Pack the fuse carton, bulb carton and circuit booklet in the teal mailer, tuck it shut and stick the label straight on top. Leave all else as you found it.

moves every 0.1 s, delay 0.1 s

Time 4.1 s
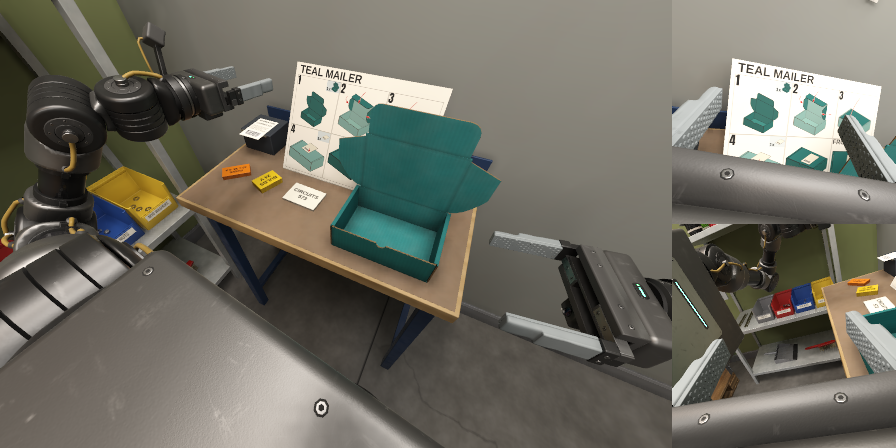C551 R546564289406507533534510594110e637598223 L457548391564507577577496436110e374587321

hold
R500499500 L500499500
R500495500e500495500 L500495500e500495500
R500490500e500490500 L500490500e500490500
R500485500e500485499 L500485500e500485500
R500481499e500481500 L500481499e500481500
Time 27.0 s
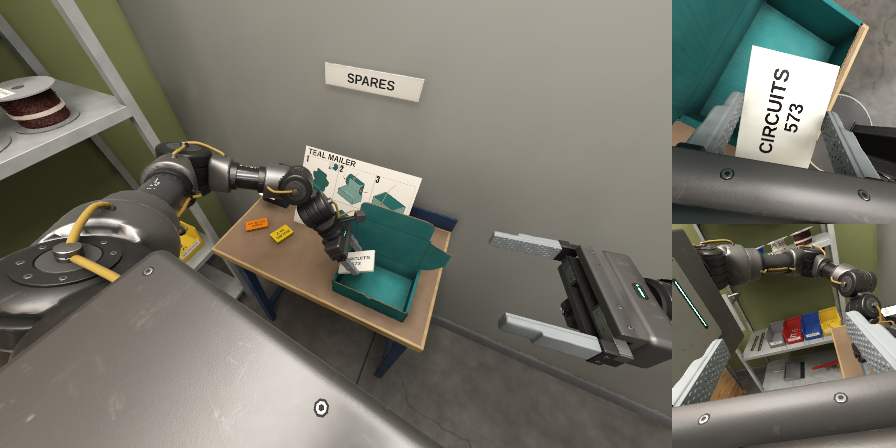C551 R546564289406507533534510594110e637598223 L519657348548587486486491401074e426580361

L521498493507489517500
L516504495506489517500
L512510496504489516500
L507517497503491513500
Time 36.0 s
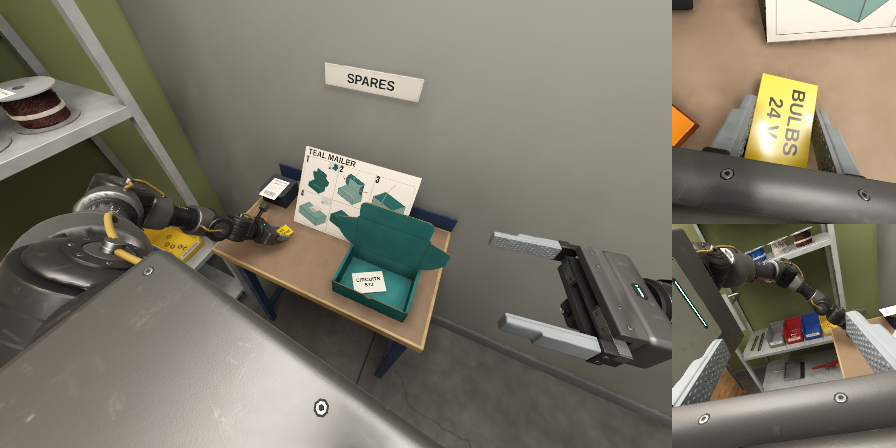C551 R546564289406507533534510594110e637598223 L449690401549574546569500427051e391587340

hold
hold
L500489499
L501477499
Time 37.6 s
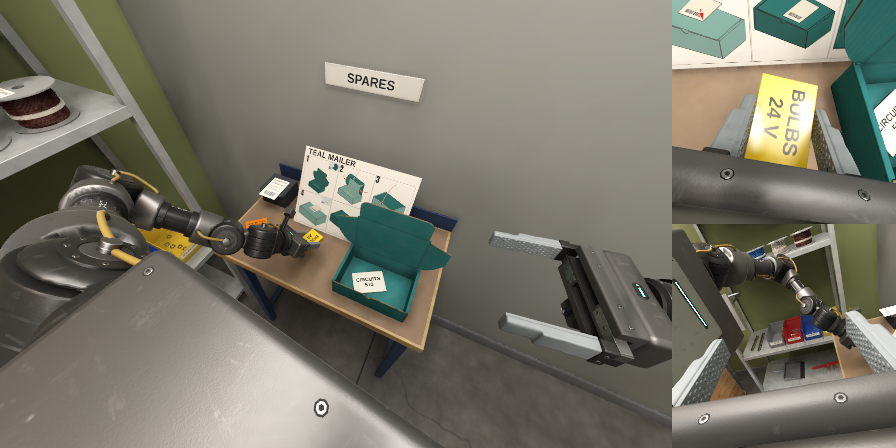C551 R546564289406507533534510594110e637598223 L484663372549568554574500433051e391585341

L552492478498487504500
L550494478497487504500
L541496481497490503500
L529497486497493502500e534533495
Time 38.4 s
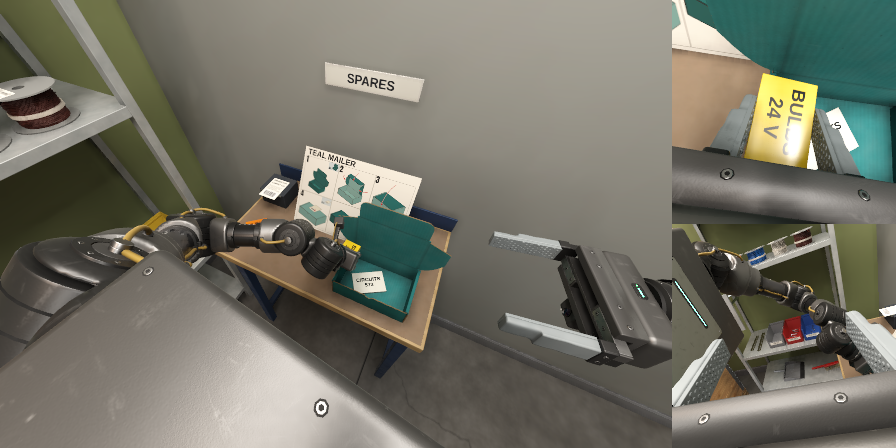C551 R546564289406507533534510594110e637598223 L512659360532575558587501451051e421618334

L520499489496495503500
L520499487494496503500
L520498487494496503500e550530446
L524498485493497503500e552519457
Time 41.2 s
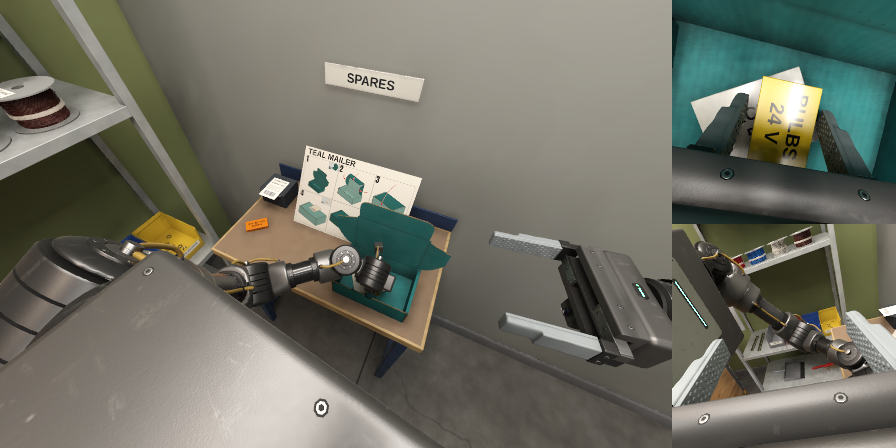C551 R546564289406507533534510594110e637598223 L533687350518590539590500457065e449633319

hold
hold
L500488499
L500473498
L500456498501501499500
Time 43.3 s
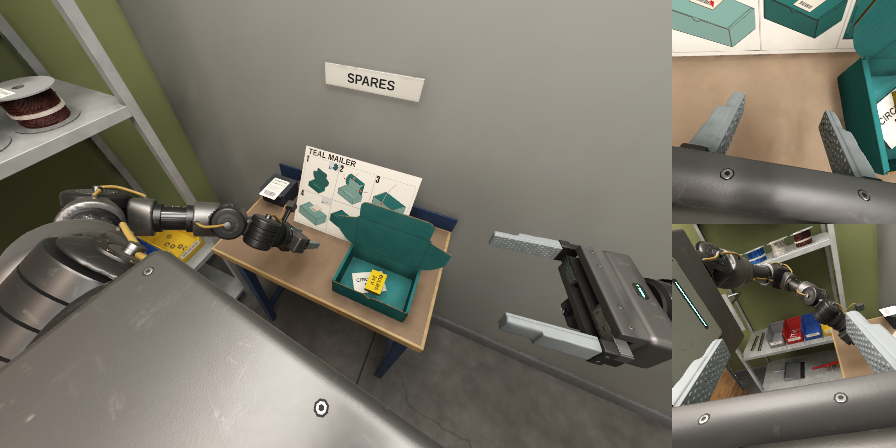C551 R546564289406507533534510594110e637598223 L473662377546577545571499429071e381582333

L453512532496519500500
L453512532496519500500
L454511532497518500500
L451510531497516501503
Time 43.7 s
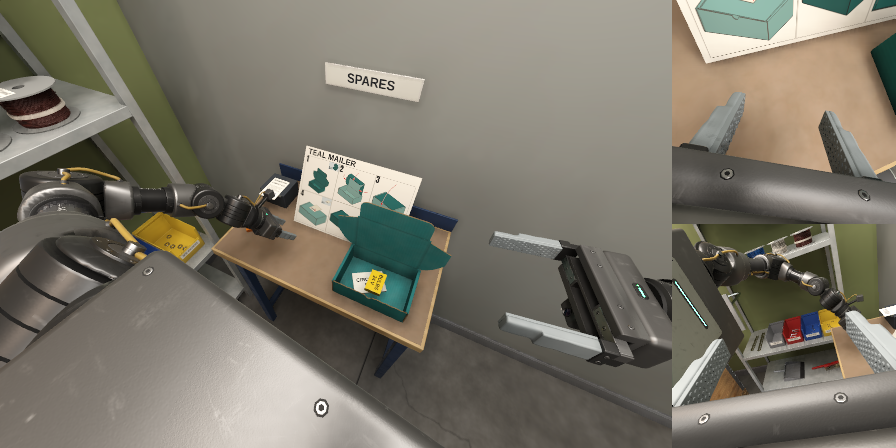C551 R546564289406507533534510594110e637598223 L455666389555579528551495414071e379577333

L450507530498514502500
L448504529500512502500
L447504528501510502500
L450509527502507502500
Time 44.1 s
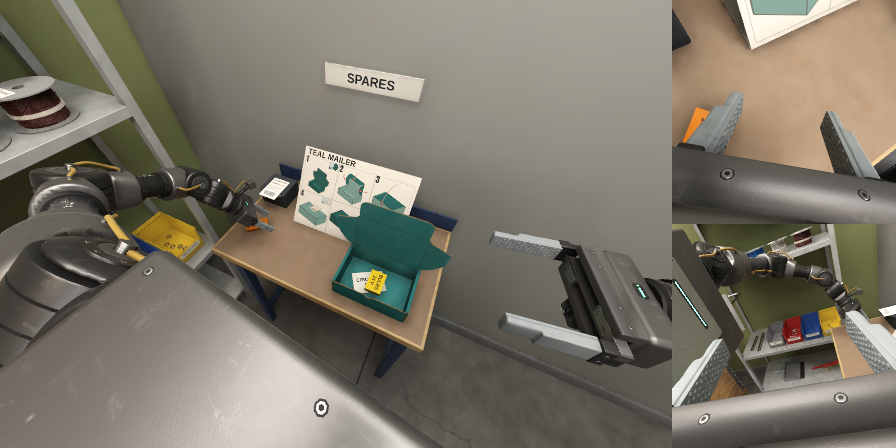C551 R546564289406507533534510594110e637598223 L435669401558580517535494406074e383578338

L456519526503505502500
L469527521504503502500
L485529514
L497524508502500502500
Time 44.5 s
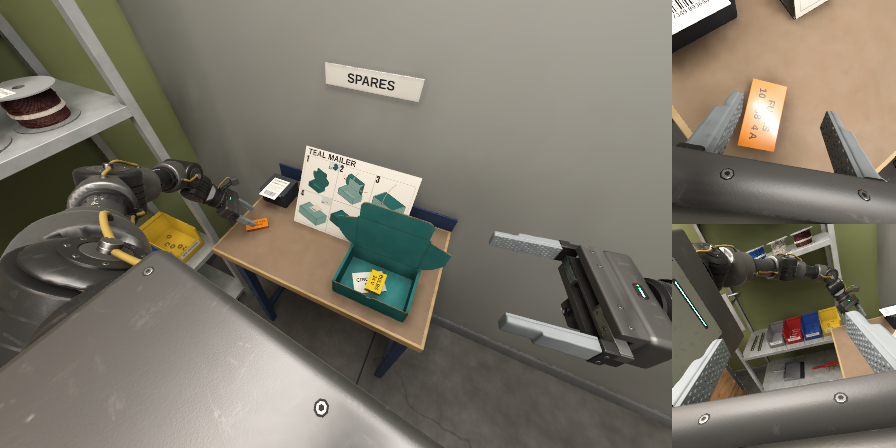C551 R546564289406507533534510594110e637598223 L420676409558580516529498404074e396585345

L501514503
hold
hold
hold
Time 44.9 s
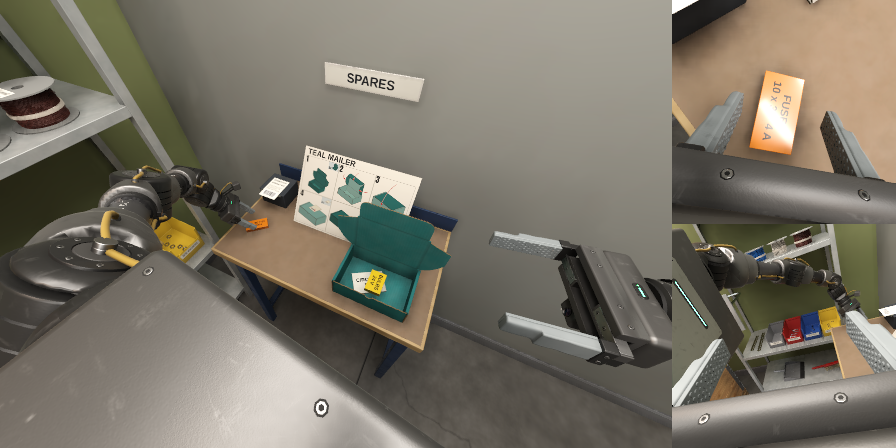C551 R546564289406507533534510594110e637598223 L420681411557581517529500404074e400588346

L501508502
L503514503500501500500e520512506
L505518504e526516506
L504515503e524516504
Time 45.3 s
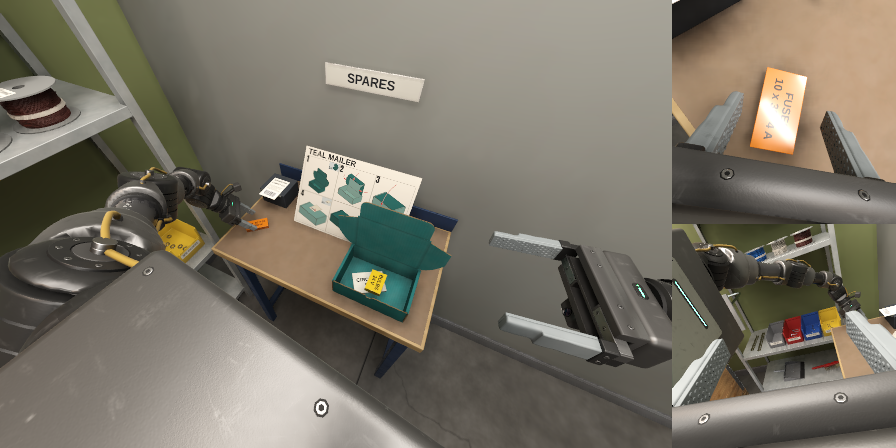C551 R546564289406507533534510594110e637598223 L421684411557581516528500404074e406591348

L504514502e524517502
L503512501e521516501
L502508500e514511500
hold
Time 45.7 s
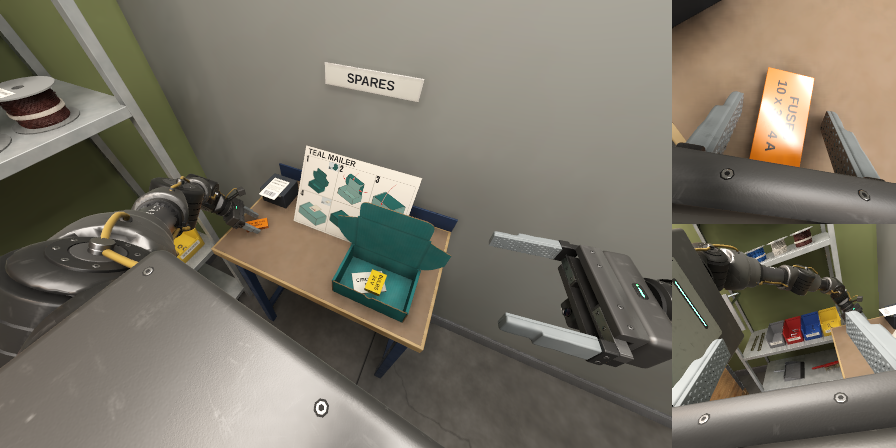C551 R546564289406507533534510594110e637598223 L422689412557581516528500404074e414597348

hold
L500500500500500501497
hold
hold
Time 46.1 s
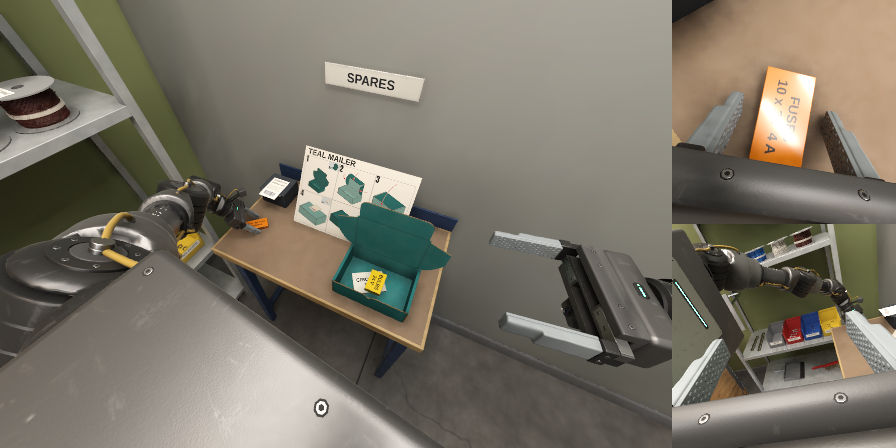C551 R546564289406507533534510594110e637598223 L422690412556581516528500404074e414597348

L501500500500500500497
hold
L500500500500500499497
hold
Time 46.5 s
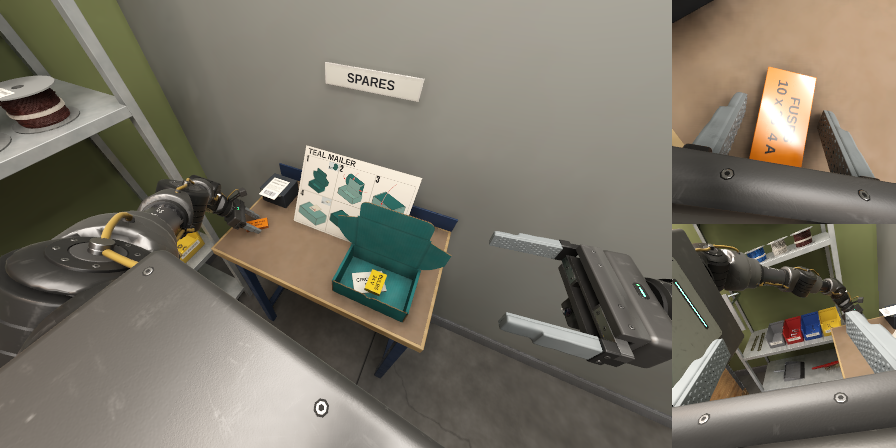C551 R546564289406507533534510594110e637598223 L422690412556581516528500404065e414597348

L500499500500500500497
L500499500
L500499500500500500497
hold
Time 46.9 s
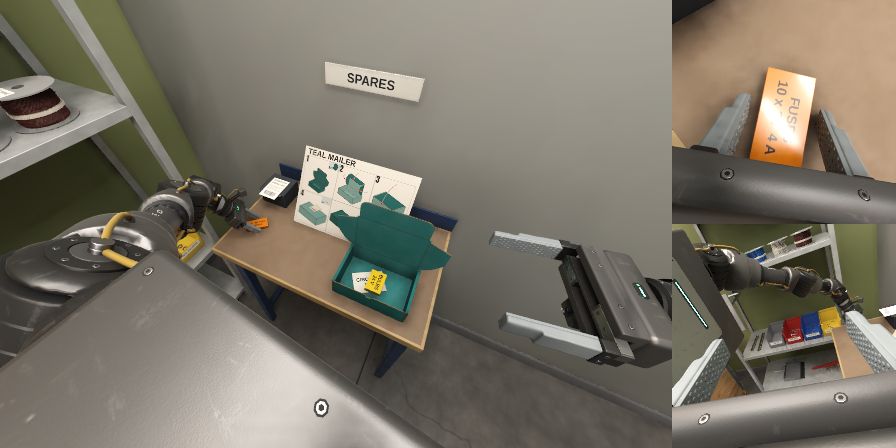C551 R546564289406507533534510594110e637598223 L422689412556581516528500404059e414597349

L500500500500500500497
L500500500
L500500500500500500497
hold
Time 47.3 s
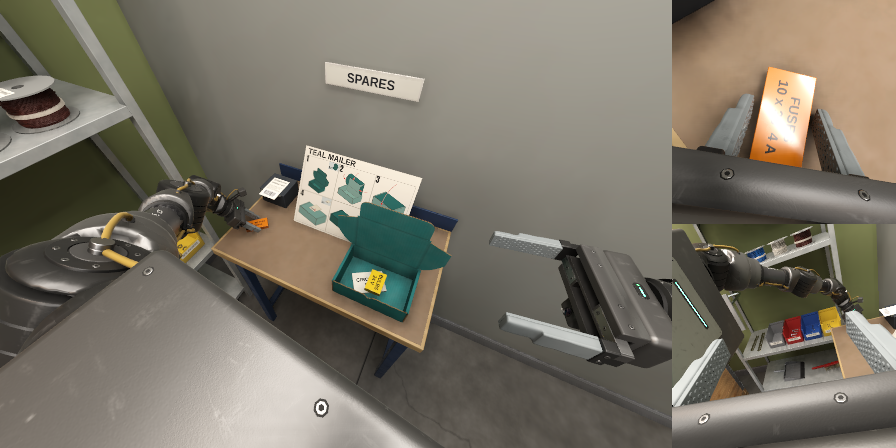C551 R546564289406507533534510594110e637598223 L422690412556581516528500404053e414597348

L500500500500500500497
hold
L500500500500500500497
hold
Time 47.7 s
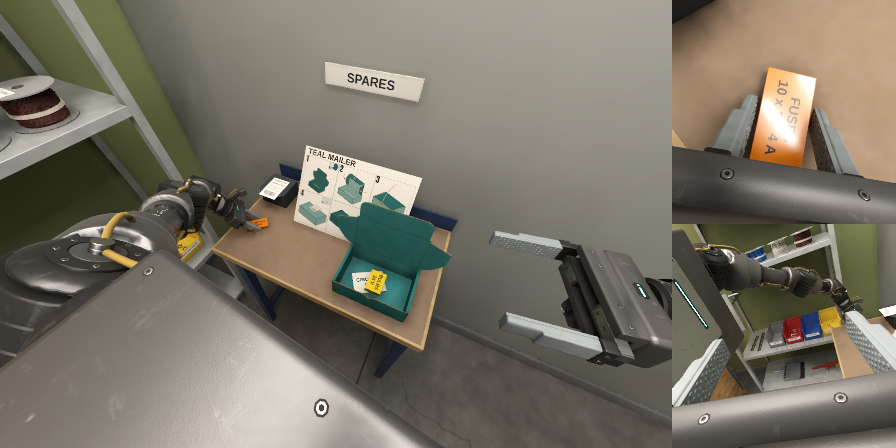C551 R546564289406507533534510594110e637598223 L422690412556581516528500404047e414597348

L500500499500500500497
hold
L500500500500500500497
hold
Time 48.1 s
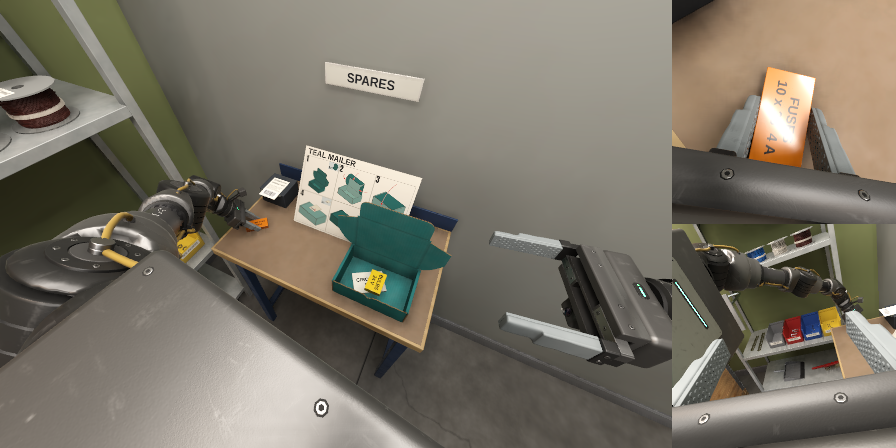C551 R546564289406507533534510594110e637598223 L422690412556581516528500404045e414597348

hold
hold
hold
L499489500e478483500
L500476499e459468498
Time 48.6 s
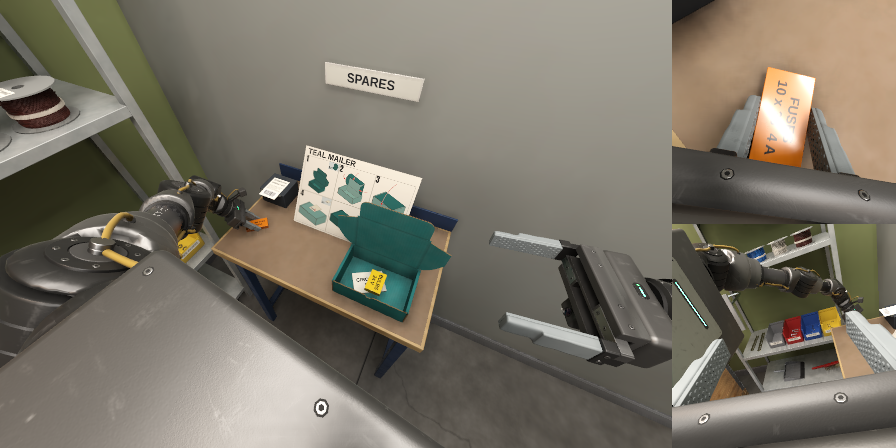C551 R546564289406507533534510594110e637598223 L422690412556581516528500404044e412596348

L504460496499501499500
L511454488498502497500
L523459478497501495500
L535470468496500494500
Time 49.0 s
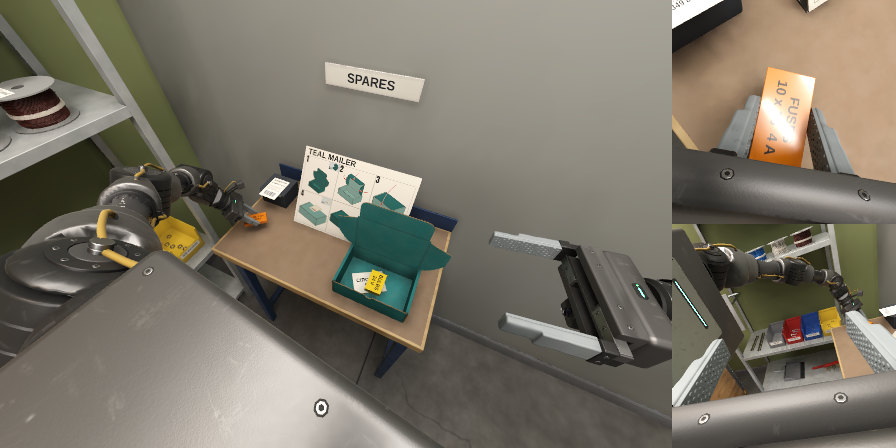C551 R546564289406507533533510594110e637598223 L425676410558580514527498404044e393582344

L544483461497499494500
L547489460499497494500
L548493460500495495500
L548492462501493495500
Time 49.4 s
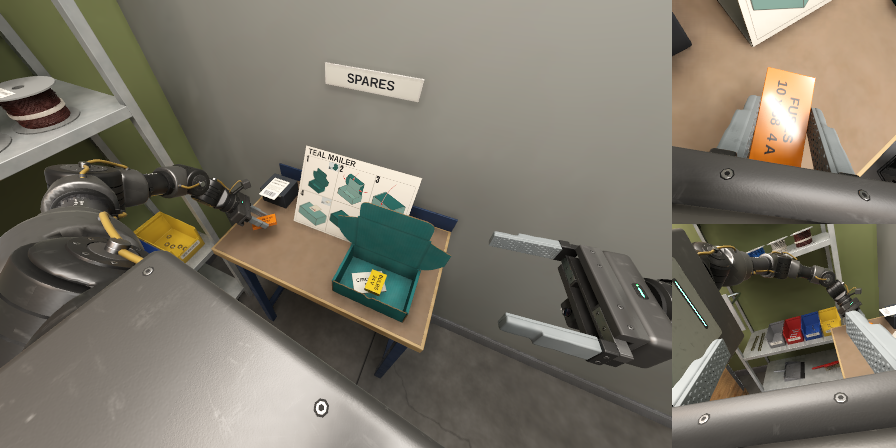C551 R546564289406507533533510594110e637598223 L441670396563576514529493405044e381577336

L548492463503491496500
L549492464503490497500
L550492466503489498500
L551492469503488498500
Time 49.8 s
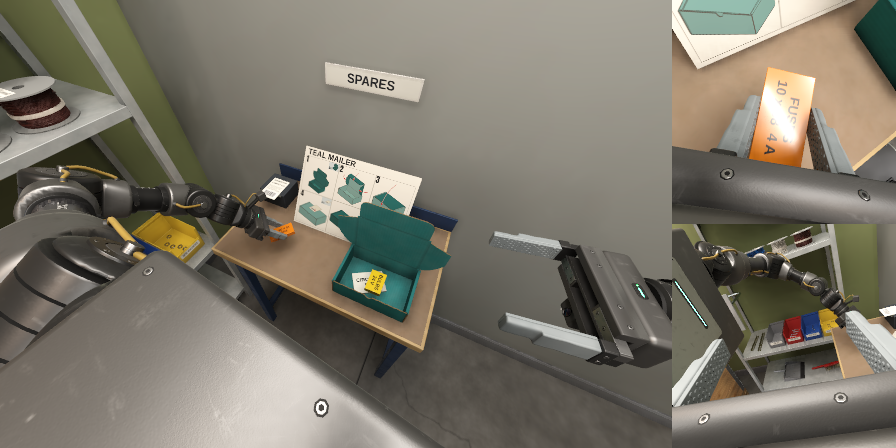C551 R546564289406507533533510594110e637598223 L459667382564573524540495408044e378577332

L551492471502486500500
L552492474502485501500
L553493475501484501500
L553493477500484502500
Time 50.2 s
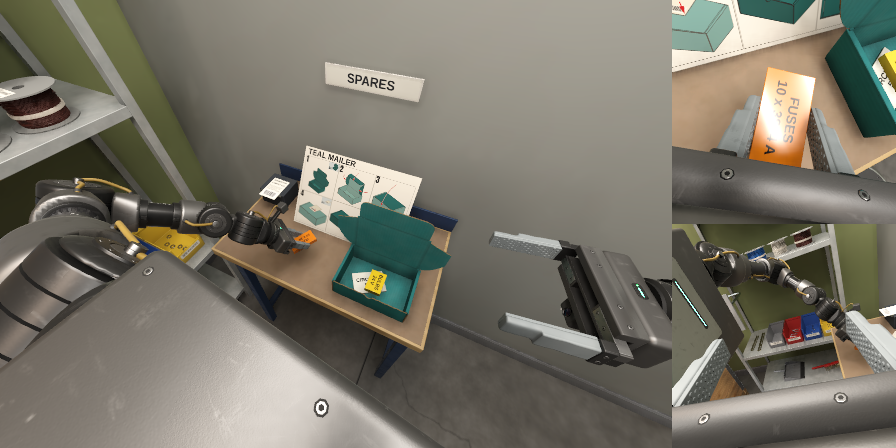C551 R546564289406507533534510594110e637598223 L479664372558572538556498417044e383588333

L553493478499484503500
L553493479499484503500
L551494479498485503500
L547493480498487503500
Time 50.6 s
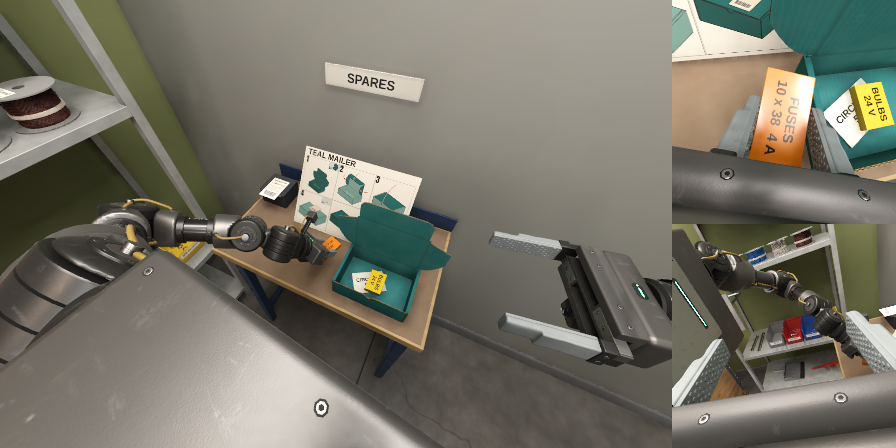C551 R546564289406507533534510594110e637598223 L499661363547575548573499431044e401604336

L536494485499490502500
L523496491499494501500e543516506
L512498495499496501500e529509505
L508499496e525507502
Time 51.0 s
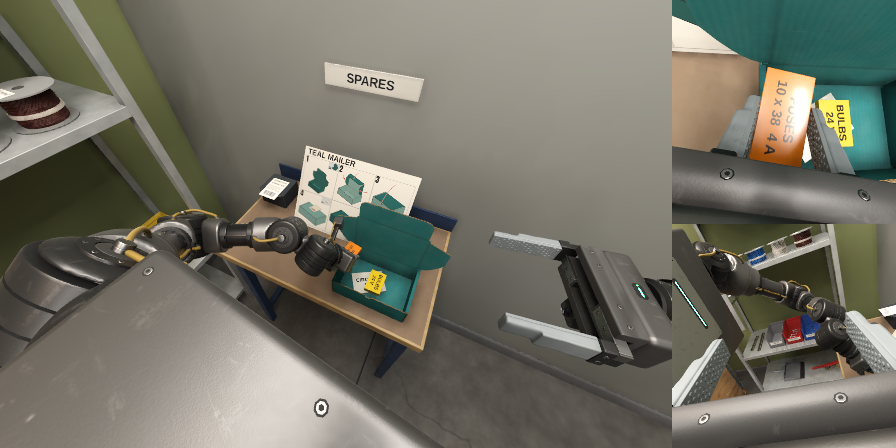C551 R546564289406507533534510594110e637598223 L511659358539576551580499440044e418612339

L507500496499498501500e524510499
L508500496499498501500
L510499495499498500500e528506500
L510500493499498500500e531496510
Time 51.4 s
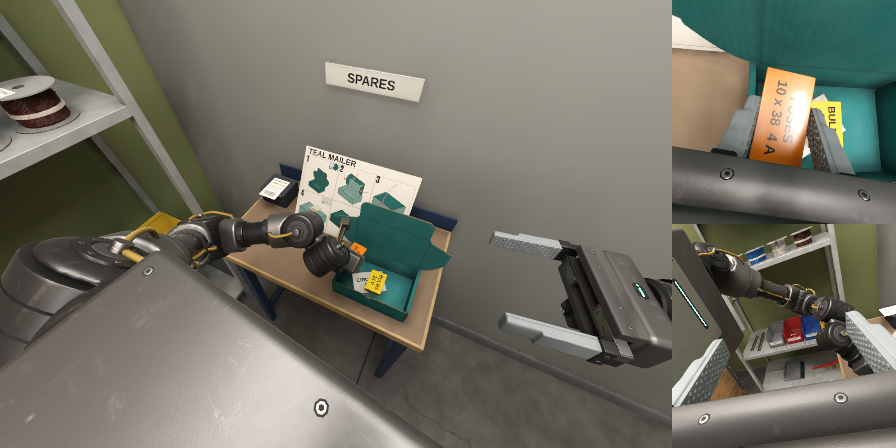C551 R546564289406507533534510594110e637598223 L515659356537577551582499442044e427616339

L509499496500498501500e535487520
L515498492499499500500e543472530
L519498489498500499500e550452540
L511499494499498500500e553433546
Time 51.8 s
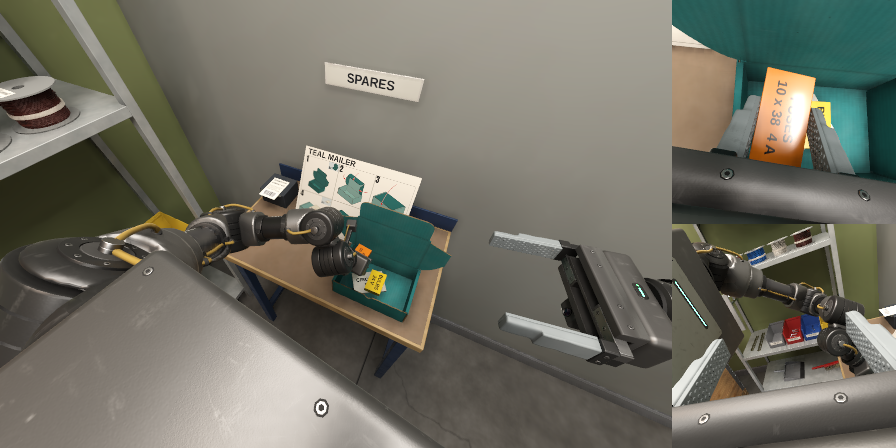C551 R546564289406507533534510594110e637598223 L520658353537578551583498444044e442606349

L506502499499495502500e567424539
L512502497498492503500e585427523
L523502491498492503500e594440504
L525505488498492503500e579461490
